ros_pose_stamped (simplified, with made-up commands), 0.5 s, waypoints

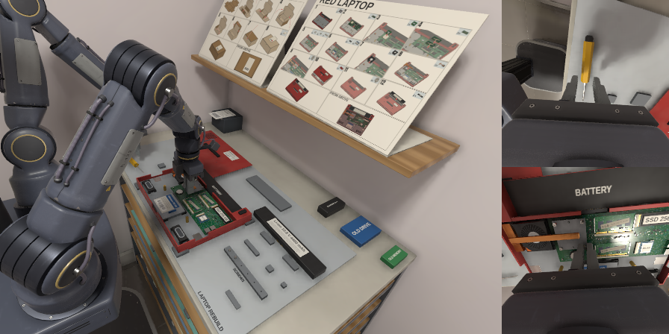R 424 24 48, 0 0 -100, 1 -100 0, 5. L 327 298 55, 0 0 -100, 99 14 0, 29. Base. Camera 134 -632 620, 53 64 -55, 81 -58 10
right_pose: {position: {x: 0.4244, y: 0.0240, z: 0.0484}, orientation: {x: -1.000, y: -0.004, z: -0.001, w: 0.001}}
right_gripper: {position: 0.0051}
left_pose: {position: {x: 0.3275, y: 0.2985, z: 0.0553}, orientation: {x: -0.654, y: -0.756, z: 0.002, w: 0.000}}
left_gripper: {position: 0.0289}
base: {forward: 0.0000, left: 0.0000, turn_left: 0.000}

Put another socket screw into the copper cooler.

right_pose: {position: {x: 0.4244, y: 0.0240, z: 0.0444}, orientation: {x: -1.000, y: -0.001, z: 0.002, w: 0.000}}
right_gripper: {position: 0.0202}
left_pose: {position: {x: 0.3275, y: 0.2983, z: 0.0553}, orientation: {x: -0.654, y: -0.756, z: 0.001, w: 0.000}}
base: {forward: 0.0000, left: 0.0000, turn_left: -0.001}
